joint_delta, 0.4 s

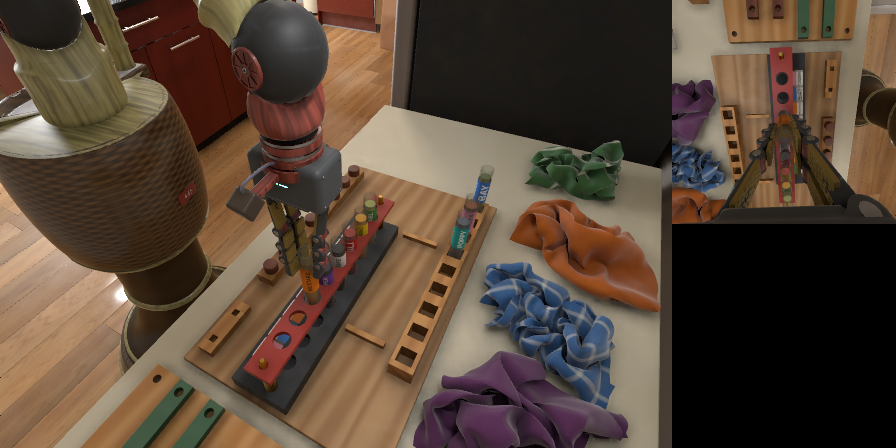R joints 22 22 28 83 0 47 -100, 599 -230 185, -1 0 -100, -98 20 1, 22. Torso joints 252. Camera 759 -543 595, -25 67 -70, 95 31 -4

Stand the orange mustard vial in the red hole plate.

R501532521494500451500490
